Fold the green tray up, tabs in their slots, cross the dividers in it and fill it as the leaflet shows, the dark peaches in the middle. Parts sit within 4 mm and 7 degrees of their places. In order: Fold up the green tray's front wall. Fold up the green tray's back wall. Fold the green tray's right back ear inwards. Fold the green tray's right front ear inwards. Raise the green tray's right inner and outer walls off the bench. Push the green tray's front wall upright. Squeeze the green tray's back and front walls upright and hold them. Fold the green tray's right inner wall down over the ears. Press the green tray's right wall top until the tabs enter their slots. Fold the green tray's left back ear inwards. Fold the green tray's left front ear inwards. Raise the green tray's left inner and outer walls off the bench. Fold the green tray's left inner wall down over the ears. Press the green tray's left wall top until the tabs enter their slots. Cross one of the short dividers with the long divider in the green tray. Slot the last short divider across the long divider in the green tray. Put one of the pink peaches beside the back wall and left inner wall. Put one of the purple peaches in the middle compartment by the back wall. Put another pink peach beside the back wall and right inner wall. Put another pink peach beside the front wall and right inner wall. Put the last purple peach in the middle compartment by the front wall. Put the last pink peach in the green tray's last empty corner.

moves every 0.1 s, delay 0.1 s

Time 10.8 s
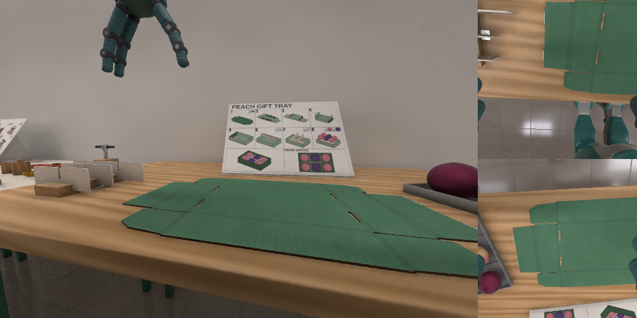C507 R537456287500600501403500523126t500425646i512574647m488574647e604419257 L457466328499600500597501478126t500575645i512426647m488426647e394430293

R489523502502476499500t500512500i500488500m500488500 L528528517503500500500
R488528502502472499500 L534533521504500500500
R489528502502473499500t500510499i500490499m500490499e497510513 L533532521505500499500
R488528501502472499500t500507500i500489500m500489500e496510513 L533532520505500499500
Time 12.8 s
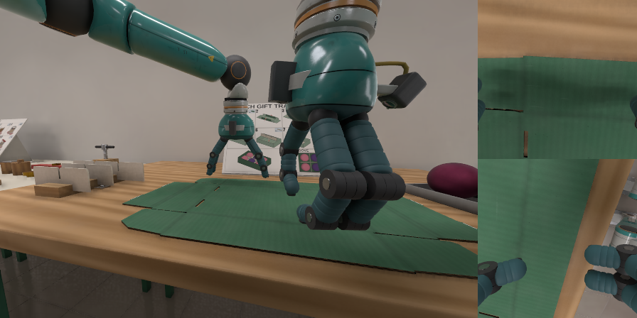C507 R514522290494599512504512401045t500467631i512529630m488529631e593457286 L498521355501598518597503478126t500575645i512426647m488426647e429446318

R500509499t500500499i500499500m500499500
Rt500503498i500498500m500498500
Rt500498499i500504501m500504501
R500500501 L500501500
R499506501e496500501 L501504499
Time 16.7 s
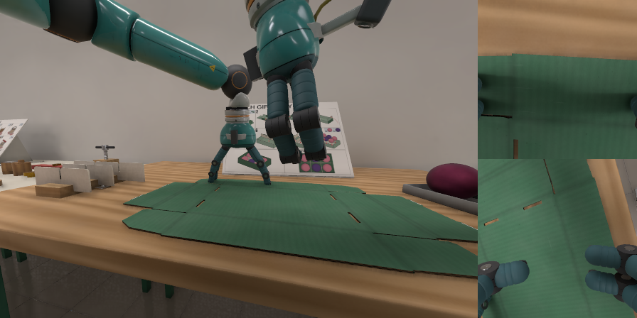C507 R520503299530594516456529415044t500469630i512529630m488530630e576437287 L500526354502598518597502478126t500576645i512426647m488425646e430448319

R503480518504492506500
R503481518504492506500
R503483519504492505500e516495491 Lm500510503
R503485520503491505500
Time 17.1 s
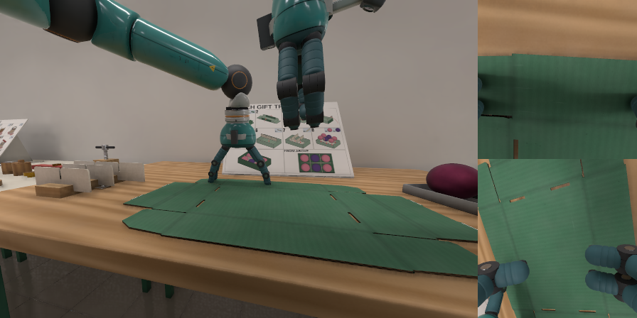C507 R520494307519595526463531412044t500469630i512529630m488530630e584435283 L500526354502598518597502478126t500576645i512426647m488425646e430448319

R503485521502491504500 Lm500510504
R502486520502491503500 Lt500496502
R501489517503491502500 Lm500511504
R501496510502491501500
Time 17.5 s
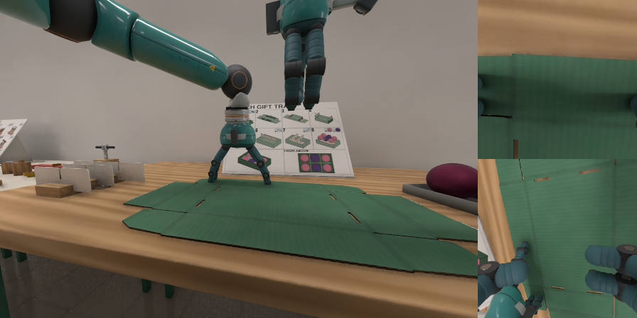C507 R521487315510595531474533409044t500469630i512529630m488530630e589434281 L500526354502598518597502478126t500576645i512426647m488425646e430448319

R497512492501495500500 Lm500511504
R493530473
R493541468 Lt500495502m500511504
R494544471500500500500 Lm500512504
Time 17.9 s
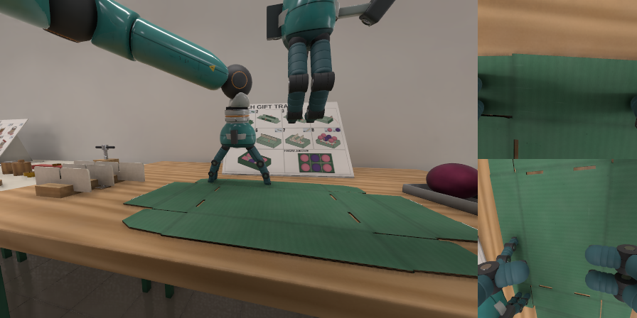C507 R519497307507594534480534408044t500469630i512529630m488530630e590438282 L500526354502598518597502478126t500576645i512426647m488425646e430448319

R495547476
R496549481
R497551487
R498547492 Lm500513505
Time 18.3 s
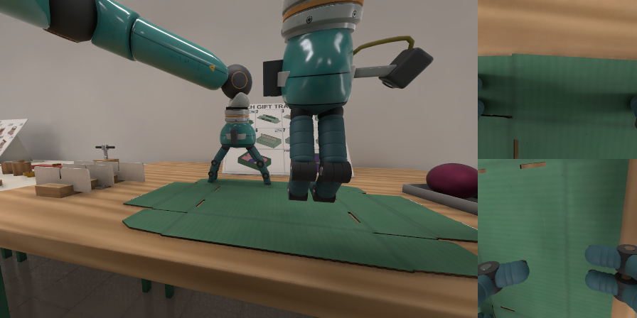C507 R517516298507594534480534408044t500469630i512529630m488530630e587445286 L500526354502598518597502478126t500576645i512426647m488425646e430448319

R499529497
R500510500
Lt500494502
Lm500514504
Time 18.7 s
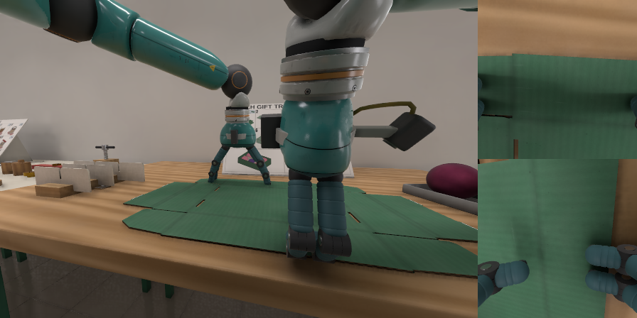C507 R516526297507594533480534408044t500469630i512529630m488530630e585454290 L500526354502598518597502478126t500576645i512426647m488425646e431448319

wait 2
R501501502
R501501503
R501501503 Lm500515505
Lt500493503
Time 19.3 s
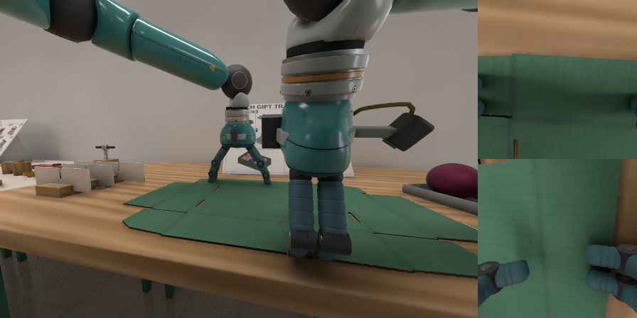C507 R517526297507594533480534408044t500469630i512529630m488530630e585454290 L500526354502598518597502478126t500576645i512426647m488425646e430448319

hold
hold
R497499493493491502500 Lm500516505
R494499486486483504500
R494504486485482505500
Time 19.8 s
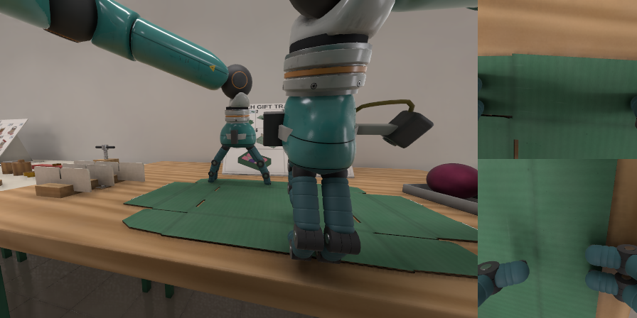C507 R516526294503596527488527405044t500469630i512529630m488530630e587454289 L500526354502598518597502478126t500576645i512426647m488425646e431448319

R495510490487485504500 Lt500492503
R497510496492492503500 Lm500517505
R499509500
hold
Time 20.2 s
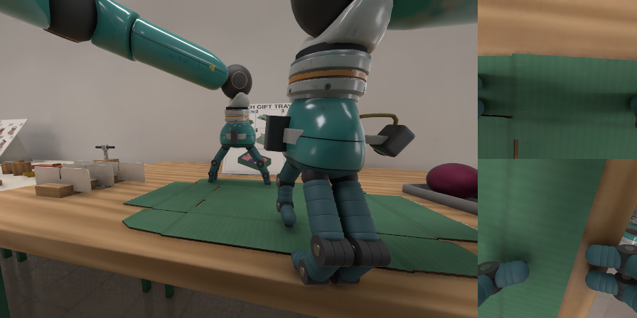C507 R514529290494599512504512401044t500469630i512529630m488530630e592458288 L500526354502598518597502478126t500576645i512426647m488425646e430448319

Lm500517506
Ri500501501
Lm500518506
Ri500502501
L499516500t500491503
Ri500502502 L499518500
L498519500
L498520500m500519505
L498521500
Ri500503502 Lm500520505
hold
Lm500521506
R501502503
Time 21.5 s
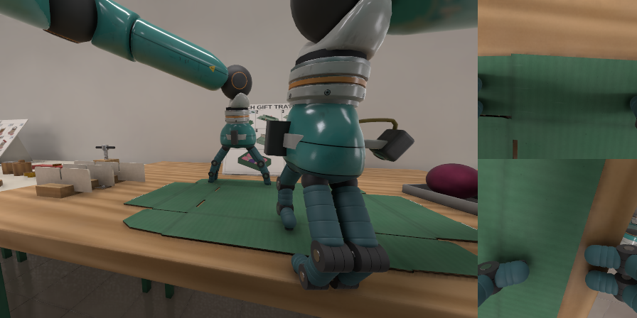C507 R514529290494599512504512401044t500469630i512529630m488530630e592459288 L500526354503598518597501478126t500575645i512426647m488424645e430449319

R501502505i500504502 Lm500522507
R502502508
R503503510
R503502511501500500500 Lt500491504m500523507
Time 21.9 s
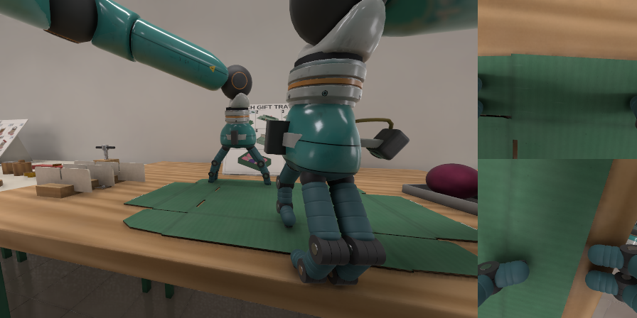C507 R514529292494599512504512401045t500469630i512532631m488530630e592459288 L500526354503598518597501478126t500575645i512426647m488424646e431449319

R502500508503500499500i500500501
R501498505505500497500i500499501
R500496503507499488500i500497500 Lm500524507
R499495503508499479500i500496500e452480515 Lt500491503
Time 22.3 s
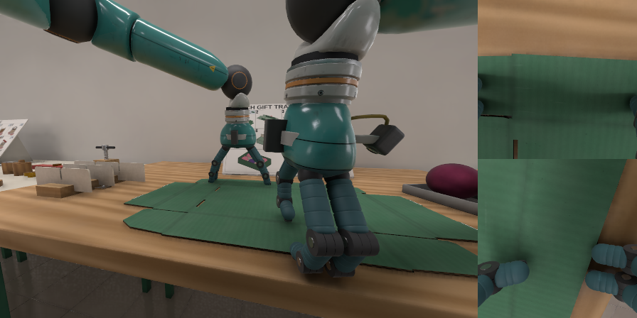C507 R514528294499599516504516401047t500469630i512535632m488530630e591458288 L500526354503598518597501478126t500575646i512426647m488425646e430449319

R498495504506503475500i500494499e441480514
R500496505504508475500i500493498e443486510
R503497505501518483500i500492498e460494505 Lm500525507
R505496505501527492500i500492497e483498502
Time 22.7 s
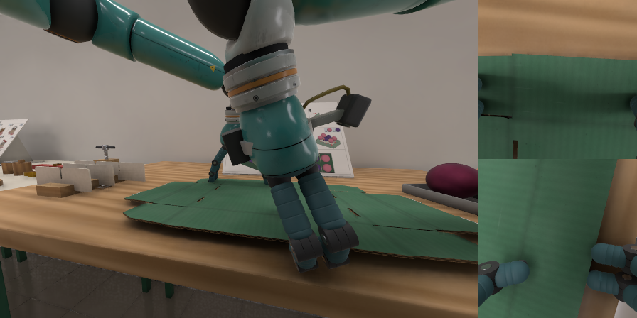C507 R515526294535591522503522403047t500469630i512534632m488531630e568451294 L500526355503598518598502478126t500575645i512426647m488425646e431449320

R506498503501531498500i500492497e495499500 Lm500525507
R507495501501530500500i500493497m500497500e502498499
R507478504502524502500i500494498m500496500 Lm500526507
R507463508504515504500m500494500
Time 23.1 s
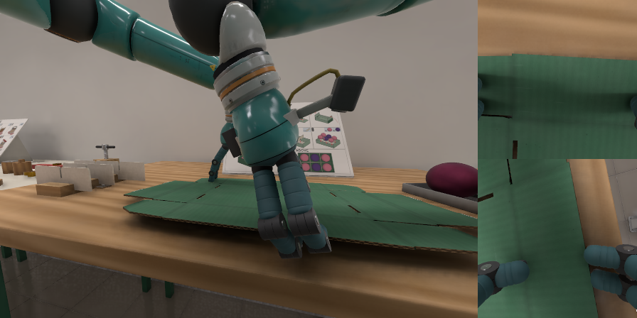C507 R518523293544590506463524410045t500469630i512528630m488534631e564450294 L500526354502598518598502478126t500576645i512426647m488425646e431449319

R506464511506506506500i500497499m500493499 Lt500490503
R505472513506500507500i500501501m500492498
R504476515506497507500i500504502m500490498 Lm500526507
R504477516506496507500i500505502m500490497 Lm500527507
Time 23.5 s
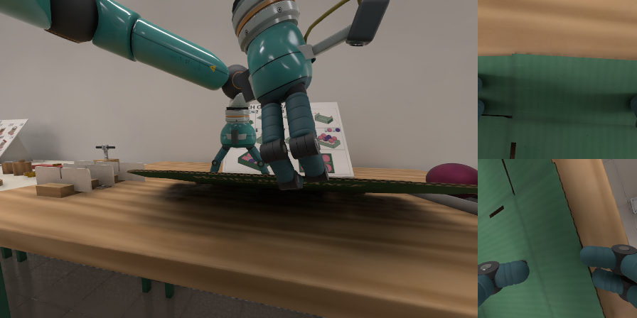C507 R519508296536593511455528415044t500469630i512525629m488535632e572442291 L500526355502598518598502478126t500576645i512426647m488425646e431448320

R504478519505495508500i500505502m500488497
R504479521505494508500i500506502m500487496e521490489 Lt500489504
R504481523505493507500m500486496
R504482524505493507500i500506502m500485495
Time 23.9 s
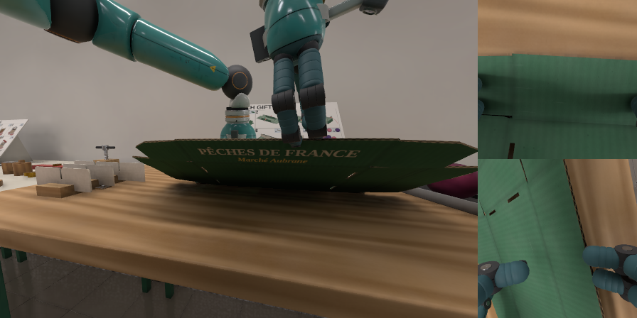C507 R520498302525595521460529413046t500469630i512528629m488536632e580437286 L500526355502598519598502478126t500576645i512426647m488425646e431449320

R504485525505493506500i500506503m500484495 Lm500528507
R504487527504492505500m500484496
R504489528504492504500m500484496
R504490529504492504500i500505504m500483496 Lt500488504
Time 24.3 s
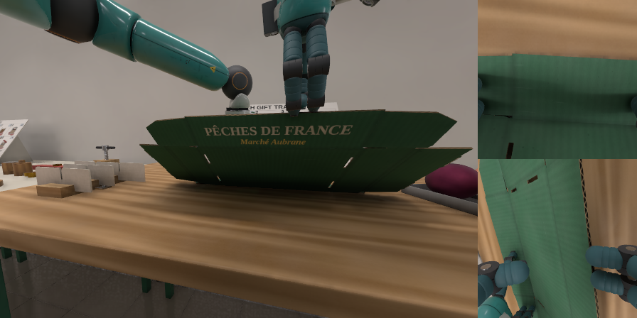C507 R521489310514595528470531410046t500469630i512530629m488534630e587436283 L500526355502598519598502479126t500576645i512426647m488425646e431449320

R503495526504492503500
R502502520503493501500i500506506m500483496 Lm500529506
R498520501m500483496 Lt500488505
R495538482502500500500e501509504
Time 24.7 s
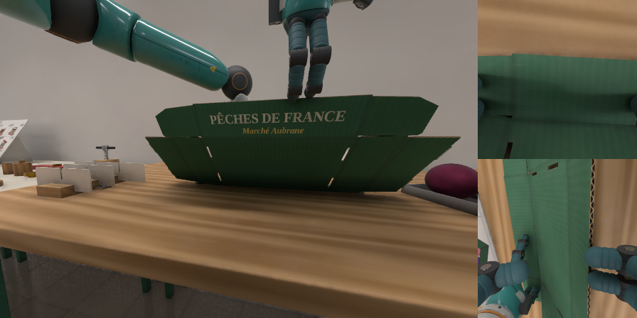C507 R521485315507595532480532407044t500469630i512528627m488531630e590436281 L500526355502598519598502479126t500576645i512426647m488425646e431449320

R494550476i500508508e500512506
R494552478i500510508m500484495 Lm500529507
R495553482
R496553485i500511506 Lt500487504
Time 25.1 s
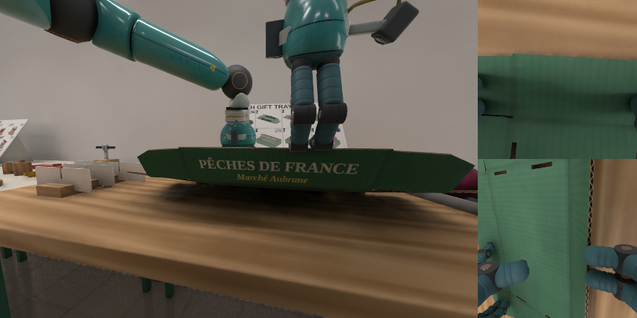C507 R518504302508594533481534408043t500469630i512527630m488530632e590440284 L500526355502598519598502478126t500576645i512426647m488425646e431449320

R497553490i500511506
R498549496i500512506m500484492 Lm500530507
R499532501 Lt500488504
Ri500510506m500483491 Lm500529507
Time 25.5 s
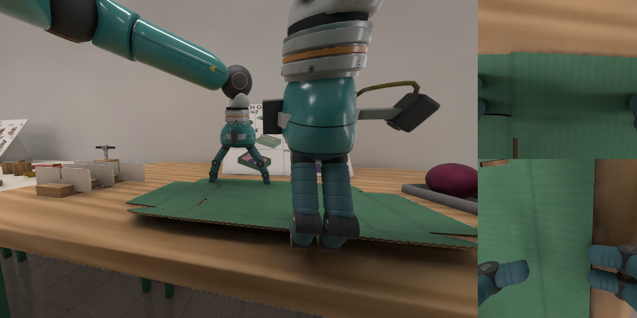C507 R517524296507594532481533407046t500469630i512531631m488532633e586452289 L500526355503598519598502478126t500575646i512426647m488426646e431449320

Ri500509505m500482490 Lt500489504
Rm500481490
R500503507m500481489
R498504499i500508505m500480488
R497506491 Lt500490504
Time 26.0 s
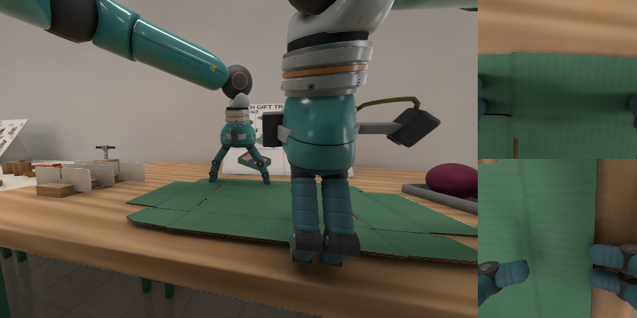C507 R517526295508594532481533407046t500469630i512531631m488533633e585454290 L500526355502598519598502479126t500575646i512426647m488426647e431448320

R497505491501501501500m500482488e492498502
Re496499501
Ri500518507m500490489 Lt500490503
Ri500520508m500491490 Lt500490503m500528507
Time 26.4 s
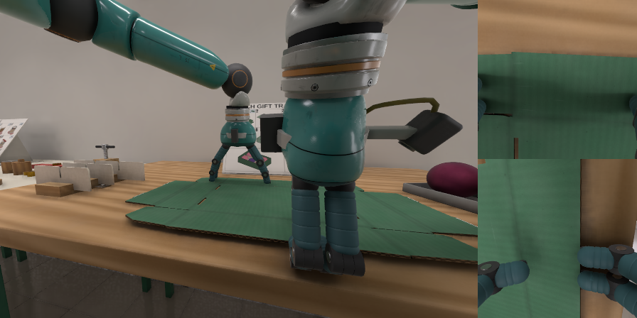C507 R516526292508594534480535408037t500469630i512523628m488523631e583454291 L500526355502598519598502478126t500575646i512426647m488427647e431448319

Ri500521508m500493490
Ri500523508m500494490 Lt500491503
Ri500525508m500495491 Lm500528507
Ri500514503m500497494
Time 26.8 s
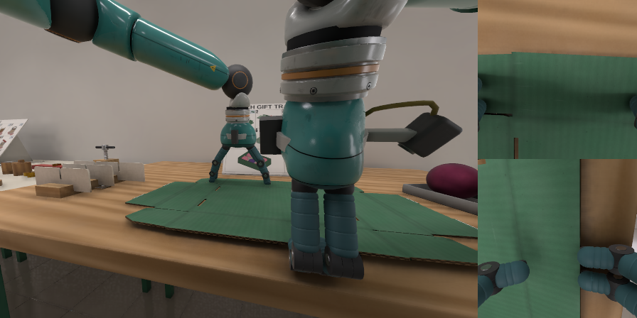C507 R516527292508594534480535408039t500469630i512529632m488522627e582454291 L500526355502598519598502478126t500575646i512426647m488427647e431448319

Ri500505500m500501498 Lm500527506
Ri500502500m500506504
Ri500501499m500508506
Ri500500499m500508507
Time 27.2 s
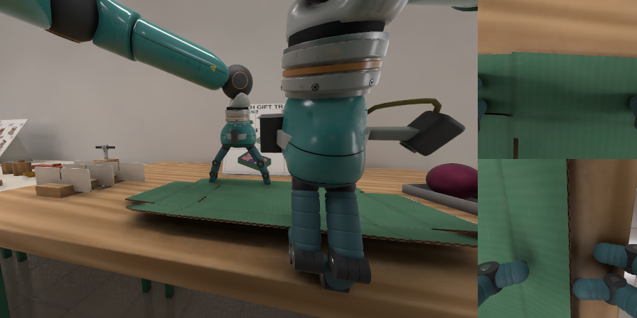C507 R516527292508594534480534408043t500469630i512536633m488521623e583454291 L500526355502598519598502478126t500575645i512426647m488427647e431448319

Ri500499499m500507506 Lm500526506
Ri500498499 Lt500491503
Ri500497499
Ri500496499
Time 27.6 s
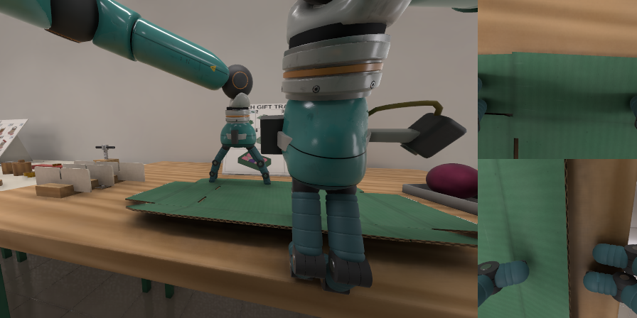C507 R516527292507594533480534408046t500469630i512535632m488529629e583454291 L500526355502598519598502478126t500575645i512426647m488427647e431448319

Ri500496499 Lm500525506
R501498505
R503488517
R506476528i500499500
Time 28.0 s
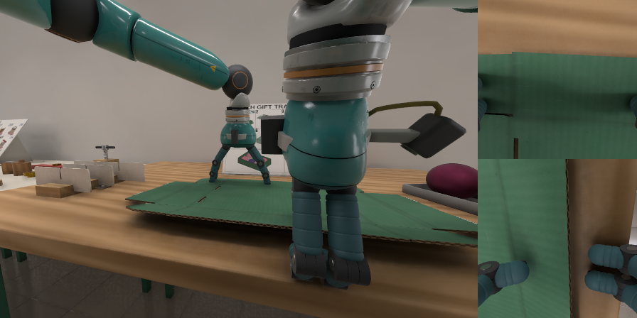C507 R516527292507594534480534408045t500469630i512531631m488530630e583454291 L500526355502598519598502478126t500575645i512426647m488427647e431448319

R506464525i500499500 Lm500524505
R504456519
R503454519500499500500
R505455523e507476487
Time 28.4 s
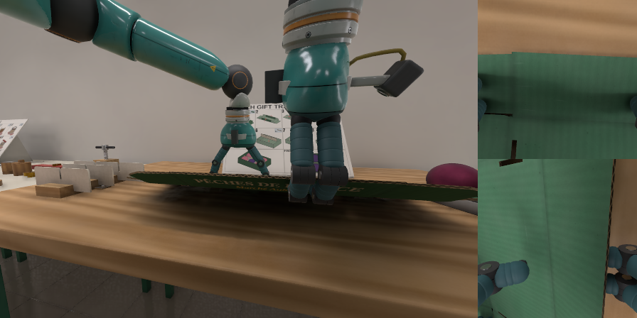C507 R518511302507594534480534408044t500469630i512530631m488530630e589446286 L500526355502598519598502478126t500575645i512426647m488427647e431448319

R506458528 Lt500491504
R506462531 Lm500524506
R506470531
R505481523m500499500
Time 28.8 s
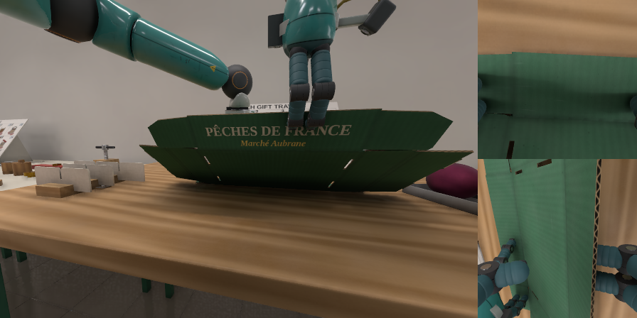C507 R520492313507594534481534408045t500469630i512531631m488531631e591438282 L500526355502598519598502478126t500575646i512426647m488427647e431448319

R500506498i500499499
R495529475 Lt500492503m500523506
R493541469i500498499e498510506
R494545472e495513508
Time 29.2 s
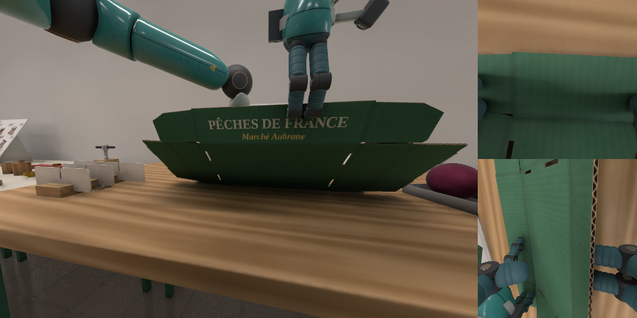C507 R520493313507594534481535408045t500469630i512531631m488531631e591439282 L500526355502598519598502478126t500575646i512426647m488427647e431448319

R495548478e493519511
R497550482e492523512 Lt500493502
R497550486
R498546490i500500501
